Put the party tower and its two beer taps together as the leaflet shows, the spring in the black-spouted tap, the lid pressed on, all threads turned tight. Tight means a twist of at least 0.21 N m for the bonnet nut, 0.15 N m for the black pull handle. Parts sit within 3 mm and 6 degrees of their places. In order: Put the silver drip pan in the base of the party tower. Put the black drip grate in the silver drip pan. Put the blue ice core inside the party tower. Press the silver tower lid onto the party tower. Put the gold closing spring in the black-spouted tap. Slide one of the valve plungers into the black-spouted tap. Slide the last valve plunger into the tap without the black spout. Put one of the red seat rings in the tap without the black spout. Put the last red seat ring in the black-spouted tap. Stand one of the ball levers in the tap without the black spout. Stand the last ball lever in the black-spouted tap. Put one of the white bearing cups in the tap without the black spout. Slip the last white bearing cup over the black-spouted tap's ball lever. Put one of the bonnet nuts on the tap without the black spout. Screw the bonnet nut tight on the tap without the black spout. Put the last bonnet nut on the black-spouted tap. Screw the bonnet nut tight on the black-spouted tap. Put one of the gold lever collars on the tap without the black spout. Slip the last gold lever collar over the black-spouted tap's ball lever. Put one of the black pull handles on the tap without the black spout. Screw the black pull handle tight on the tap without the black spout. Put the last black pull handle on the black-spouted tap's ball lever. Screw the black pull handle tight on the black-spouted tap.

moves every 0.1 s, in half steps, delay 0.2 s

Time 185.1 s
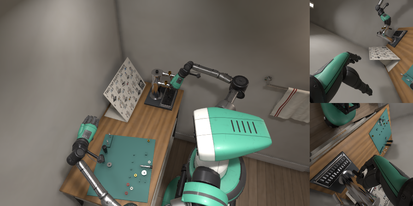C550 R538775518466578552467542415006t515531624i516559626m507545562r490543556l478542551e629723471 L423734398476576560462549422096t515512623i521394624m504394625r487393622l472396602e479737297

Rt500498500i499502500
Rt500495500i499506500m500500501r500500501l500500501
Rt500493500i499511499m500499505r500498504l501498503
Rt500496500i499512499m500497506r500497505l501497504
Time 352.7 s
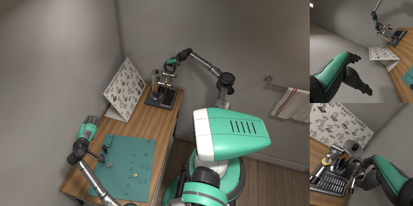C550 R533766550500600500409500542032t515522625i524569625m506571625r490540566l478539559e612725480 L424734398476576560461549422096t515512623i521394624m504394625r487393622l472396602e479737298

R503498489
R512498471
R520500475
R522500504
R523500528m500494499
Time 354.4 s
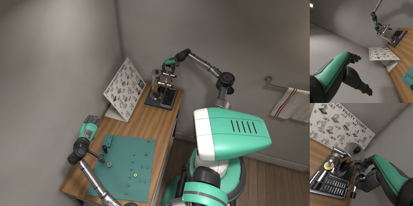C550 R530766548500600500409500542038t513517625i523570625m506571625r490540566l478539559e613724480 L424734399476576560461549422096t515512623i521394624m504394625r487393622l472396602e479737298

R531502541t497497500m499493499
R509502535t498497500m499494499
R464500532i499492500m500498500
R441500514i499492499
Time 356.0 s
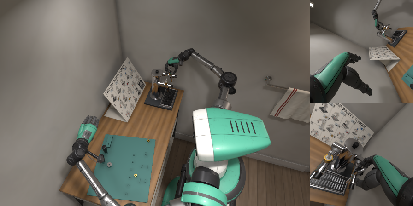C550 R536766550499600500409499542034t517525624i525576626m506573626r490540566l478539559e614723479 L423735398476576560462549422096t515512623i521394624m504394625r487393622l472396602e479737297

R459500488i500498500
R479498471t501501500
R478498463t505505500i500501500
R491498459t509506500i500501500
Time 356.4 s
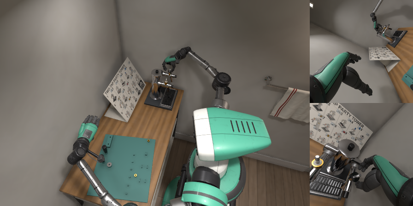C550 R531767554500600500409500542036t511519624i523569625m507571625r490540566l478539559e607727482 L424735399476576560461549422096t515512623i521394624m504394625r487393622l472396602e479737298

R525498459t512511500i500501500
R547498477t510514499
R543500512t502504500
R531502534t498499500
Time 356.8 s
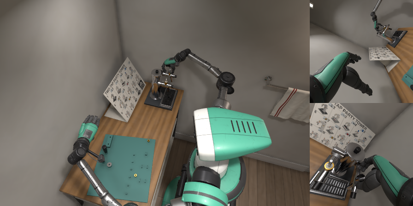C550 R531766547500600500409500542035t515521624i523570625m507571625r490540566l478539559e613724480 L424734398476576560461549422096t515512623i521394624m504394625r487393622l472396602e479737298

R529502539m499493498
R509502535t497498500m499494498
R463500530i498492499m500498499
R441500514t499499500i499492499m500500501
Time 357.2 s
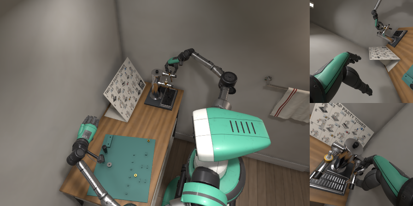C550 R537766551499600500409499542035t516524624i525578626m507572625r490540566l478539559e614723479 L423735398476576560462549422096t515512623i521394624m504394625r487393622l472396602e479737297

R459500490i500498500m500501501
R479498471i500501500
R477498461t505504500
R491498459t509506500i500501500
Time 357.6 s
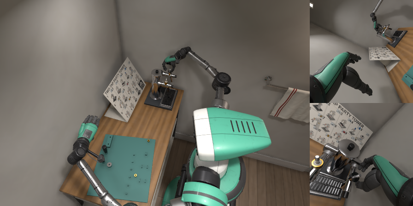C550 R531767554500600500409500542036t511519624i523569625m506570625r490540566l478539559e607727482 L424735399476576560461549422096t515512623i521394624m504394625r487393622l472396602e479737298

R527498458t512511500e552478478
R548498479t510514499
R543500512t502505500
R531502534t498499500
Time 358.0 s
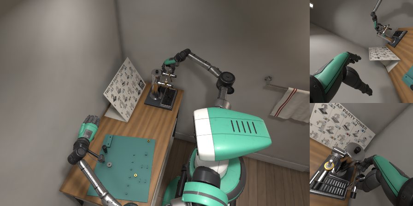C550 R531767547500600500409500542035t515521624i523571625m506571625r490540566l478539559e613724480 L424734398476576560461549422096t515512623i521394624m504394625r487393622l472396602e479737298

R531502541m500493498
R514500525m500494498
R481500500t499499500i499492499m500498499
R464498484i499490499m500501500
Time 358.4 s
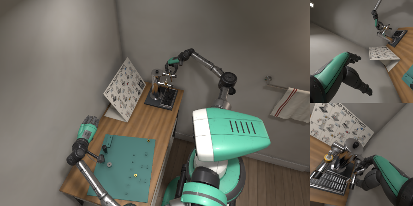C550 R537767551499600500409500542035t516524624i525578626m506572625r490540566l478539559e614724479 L423735398476576560462549422096t515512623i521394624m504394625r487393622l472396602e479737297

R473498487i499492499m500501501
Ri500498500
Ri500502500
hold
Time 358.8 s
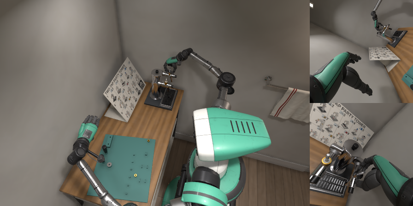C550 R534766550500600500409500542031t516523624i524570625m506570625r490540566l478539559e612725480 L424734398476576560461549422096t515512623i521394624m504394625r487393622l472396602e479737298

hold
R497502499500508500500t499500500
R497504497500514500500
R497502497
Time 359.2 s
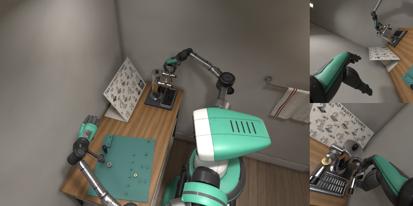C550 R533766550500600500409500542033t515522624i524570625m506571625r490540566l478539559e612725480 L424734398476576560461549422096t515512623i521394624m504394625r487393622l472396602e479737298

Rt500502500
hold
hold
Rt501501500i500496500m500495500
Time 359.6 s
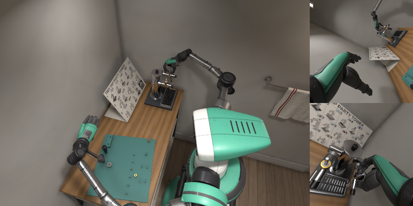C550 R533767550500600500412500548034t514522625i524570625m506571625r490540566l478539559e613724480 L424734398476576560461549422096t515512623i521394624m504394625r487393622l472396602e479737298

Ri500490500
Rm500495500
Ri500496500m500494500
Rm500495500
Rt501511498i499496499m500497498r500500499l501501499
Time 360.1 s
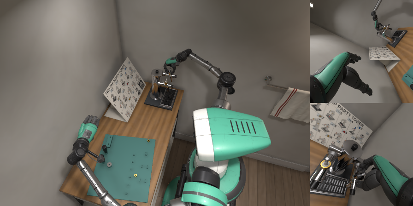C550 R533767550500600500412500548027t515522625i524563625m506565626r490540566l478539559e613724480 L424734398476576560461549422096t515512623i521394624m504394625r487393622l472396602e479737298

Rt502519496i499493498m500495497r500500497l501501497
Rt502524494i499490497m499492496
R500500500500504500500t502524493i499490496m499492496r500500497
R500500500500510500500t502526492i498488496m499490496r500500497l501500498
R498498501500514500500t503528490i497486495m500489495l501500498
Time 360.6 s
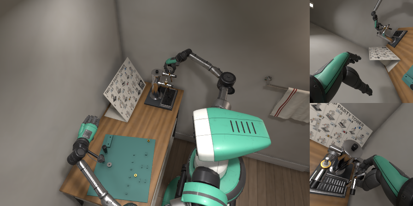C550 R533767550500600500412500548023t515524624i524562625m506563625r490540564l479540557e613724480 L424734398476576560461549422096t515512623i521394624m504394625r487393622l472396602e479737298

R499498503500514500500t503531489i497485495m500488495r500500497l500500498
R499498503500514500500i497485494r500500497l500500498
R501498502500516500500l500500498
R501498502500516500500t505531488r500501497l500501498
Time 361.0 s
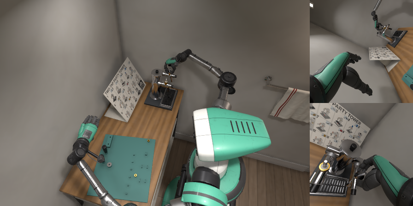C550 R533767550500600500416500554022t514525624i524561625m506562624r490540561l479540555e613724480 L424734398476576560461549422096t515512623i521394624m504394625r487393622l472396602e479737298

R501498502502514499500
R501498502502514499500
R501498502500516500500t506531489r500501499l500501499
R501498502500516500500
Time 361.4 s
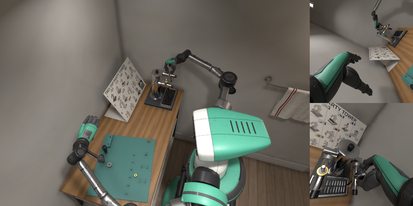C550 R533767550500600500422500563022t513525624i523561625m506562624r490540558l478541552e614723479 L423734398476576560461549422096t515512623i521394624m504394625r487393622l472396602e479737298

R501498502500516500500
R501498502500516500500t506531489r500501499
R501498502500516500500
R501498502500514500500
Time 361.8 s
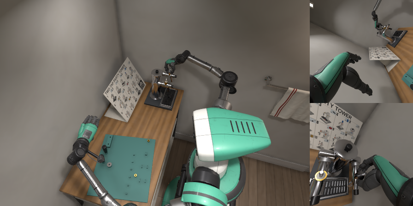C550 R533767550500600500429500571022t513525624i523561625m506562624r490541557l478541551e615722479 L424734398476576560461549422096t515512623i521394624m504394625r487393622l472396602e479737298

R501498502500514500500
R501498502500516500500
R501498502500516500500
R501498502500516500500
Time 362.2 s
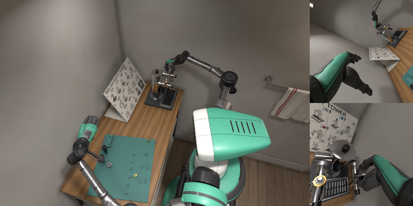C550 R533767550500600500436500577022t513525624i523561625m506562624r490542556l478542551e615721479 L424734398476576560461549422096t515512623i521394624m504394625r487393622l472396602e479737298

R501498502500516500500t507531489r499501499
R501498502500516500500
R501498502500514500500
R501498502500514500500
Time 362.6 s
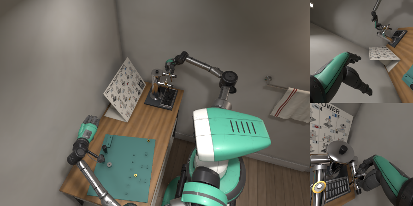C550 R533767550500600500446500584022t513525624i523561625m506562624r490542556l478542551e614721479 L424734398476576560461549422096t515512623i521394624m504394625r487393622l472396602e479737298

R501498502500516500500
R503498501500516500500t508531489
R503498501502516499500
R503498501502516499500
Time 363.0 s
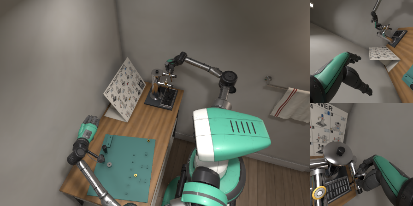C550 R533767550500600500453500588022t513525624i523561625m506562624r490543556l478542551e614721479 L424734398476576560461549422096t515512623i521394624m504394625r487393622l472396602e479737298

R500498500500516500500
R501498502500514500500
R501498502500510500500
R503498501500506500500t510532488
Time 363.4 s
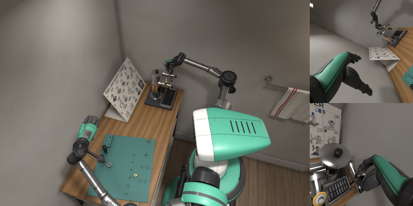C550 R533767550500600500463500593022t513525624i523561625m506562625r490543556l478542551e613721479 L423735398476576560462549422096t515512623i521394624m504394625r487393622l472396602e479737298

R503498501500506500500
R503498501500506500500
R500498500500506500500
R500498500500506500500
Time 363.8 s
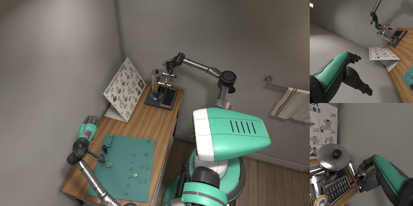C550 R533767550500600500468500595022t513525624i523561625m506562625r490543556l478542551e613722480 L423734398476576560461549422096t515512623i521394624m504394625r487393622l472396602e479737298

R501498502500506500500
R503498501500506500500
R502498499500506500500
R500498500500506500500
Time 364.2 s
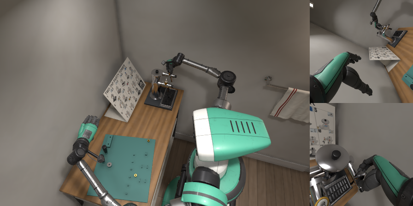C550 R533767550500600500472500596022t513525624i523561625m506562625r490543556l478542551e612722480 L424734398476576560461549422096t515512623i521394624m504394625r487393622l472396602e479737298

R501498502500506500500
R503498501500506500500
R502498499500506500500
R500498500500508500500
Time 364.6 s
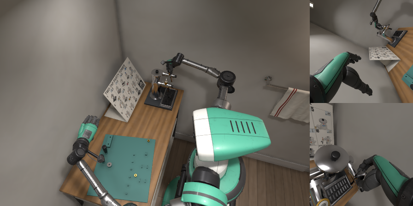C550 R533767550500600500475500597022t513525624i524561625m506562625r490543556l478542551e612722480 L423734398476576560461549422096t515512623i521394624m504394625r487393622l472396602e479737298

hold
R503498501500506500500
R503498501500506500500
R503498501500508500500t510531489i497484494
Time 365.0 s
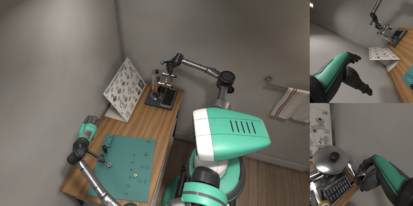C550 R533767550500600500479500598022t513525624i524561625m506563625r490543556l478542551e611722480 L423735398476576560461549422096t515512623i521394624m504394625r487393622l472396602e479737298

hold
R502498499500506500500
R502498499500506500500
R502498499500508500500
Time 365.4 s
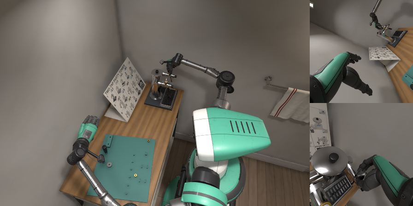C550 R533767550500600500482500598022t514525624i523561625m506563625r490543556l478542551e611723480 L423735398476576560462549422096t515512623i521394624m504394625r487393622l472396602e479737298

hold
R502498499499506498500
R502498499499506498500
R502498499500508500500
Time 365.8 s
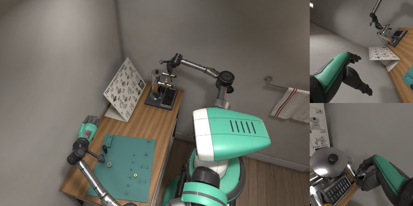C550 R533767550500600500486500599022t514525624i523561625m506563625r490543556l478542551e610723481 L423735398476576560462549422096t515512623i521394624m504394625r487393622l472396602e479737298

hold
R502498499500500500500
hold
hold
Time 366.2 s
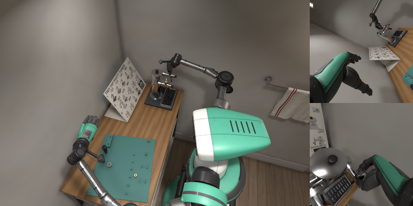C550 R533767550500600500489500599022t514525624i523561625m506563625r490543556l478542551e610724481 L423735398476576560462549422096t515512623i521394624m504394625r487393622l472396602e479737298

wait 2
R502498499500504500500
R503498501500506500500
hold
R502498499500504500500
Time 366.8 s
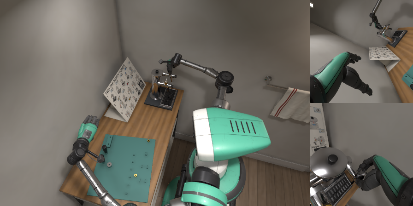C550 R533767550500600500488500599022t514525624i523562625m506563625r490543556l478542551e610724481 L423735398476576560462549422096t515512623i521394624m504394625r487393622l472396602e479737298

hold
hold
R503498501500508500500
R503498501500514500500
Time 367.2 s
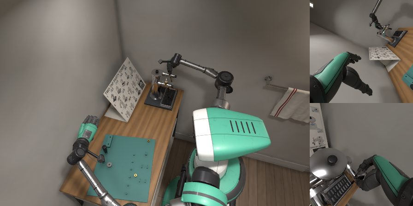C550 R533767550500600500490500600022t514525624i523561625m506563625r490543556l478542551e609724481 L423735398476576560462549422096t515512623i521394624m504394625r487393622l472396602e479737298

R502498499500512500500
hold
hold
hold
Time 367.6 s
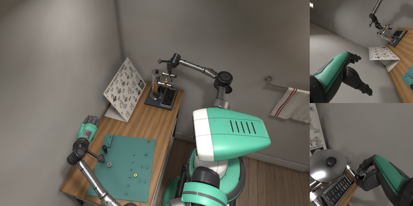C550 R533767550500600500495500600022t514525624i523561625m506563625r490543556l478542551e608725482 L423735398476576560462549422096t515512623i521394624m504394625r487393622l472396602e479737298

Rt506516496i499492497m500494498
Rt500499500i500499500m500499500
Ri500501500m500501500
Rt500499500i499502500m500501500
Rt501499500i499502500m500502500
Rt501498500i500502500m500503500
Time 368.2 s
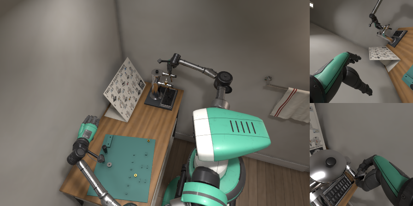C550 R533767550500600500496500600025t514523624i524563625m506564625r490543556l478542551e608725482 L423735398476576560461549422096t515512623i521394624m504394625r487393622l472396602e479737298

Rt501494500i500509500m500509500r500499504l500499502
Rt501494500i500513500m500510500l501497503
Rt500496500i500509500r500498507l501498505
Rt500499500l501499503
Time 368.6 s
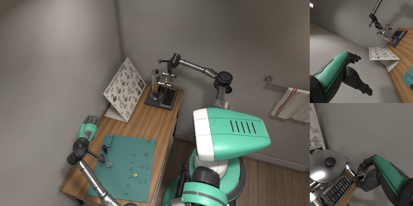C550 R533767550500600500497500600032t514520624i523567625m506568625r490542556l478541552e608725482 L424734398476576560461549422096t515512623i521394624m504394625r487393622l472396602e479737298

Rt500501500r500500504
Rr500500502l500500502
R500498500500492500500r500500502
R500496500500478500500r500500502
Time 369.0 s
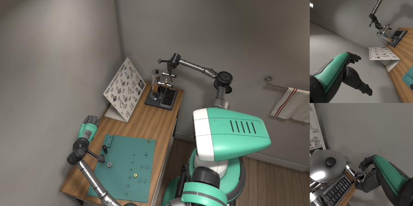C550 R533767550500600500497500600044t515517624i523576625m506576625r490541563l479539556e608725482 L424734398476576560461549422096t515512623i521394624m504394625r487393622l472396602e479737298

R500494500500466500500r500500502l501500502
R500494500500462500500
R500494500501462502500
R501494502501462502500
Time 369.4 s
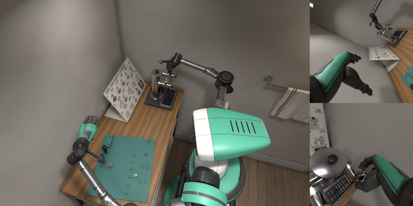C550 R533767550501600500483500599043t515518624i523576625m506576625r490541565l478539558e610723481 L423735398476576560461549422096t515512623i521394624m504394625r487393622l472396602e479737298

R500494500500460500500
R500494500500462500500
R500494500500462500500
R500494500500462500500
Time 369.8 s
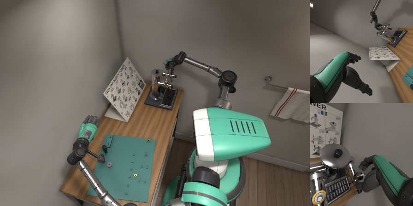C550 R533765550500600500457500590043t515518624i523576625m506576625r490541566l479539559e614721479 L424734398476576560461549422096t515512623i521394624m504394625r487393622l472396602e479737298

R500494500500462500500
R499494498500460500500
R499494498500460500500
R500494500500462500500
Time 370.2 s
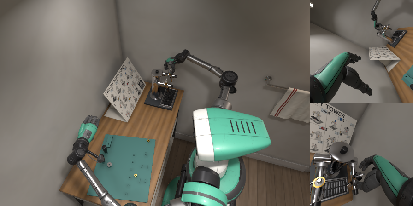C550 R533765550500600500437500578043t515518624i523576625m506576625r490541566l479539559e615721479 L424734398476576560461549422096t515512623i521394624m504394625r487393622l472396602e479737298

R500486500500470500500
R500470500
R493456492
R482456476500504500500
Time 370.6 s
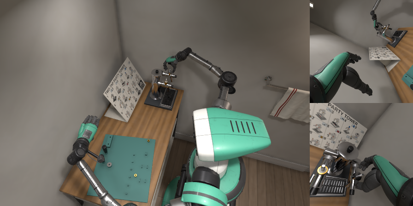C550 R533763550500600500417500556043t515518624i523576625m506576625r490541566l479539559e613723480 L424734398476576560461549422096t515512623i521394624m504394625r487393622l472396602e479737298

R465464454500506500500
R448474432498510501500
R437486417498512501500
R434494409499514503500
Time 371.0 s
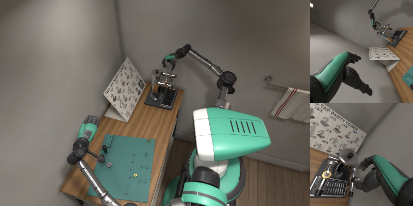C550 R530755547500600500417500556043t515518624i523576625m506576625r490541566l479539559e613723480 L424734398476576560461549422096t515512623i521394624m504394625r487393622l472396602e479737298

R435502405499514503500
R439508404499514503500
R439516406498514501500
R441518405498514501500
